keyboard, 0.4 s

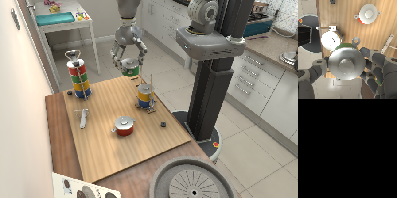R -82 429 764, -2 100 0, -90 -1 -43, 77, tips 0 -52 176, 30 37 178, 0 48 178, -30 38 178. Base. Camera 701, 1 64 77, 100 -1 0

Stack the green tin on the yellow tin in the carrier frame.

> d49 r16 w6 q16 x15
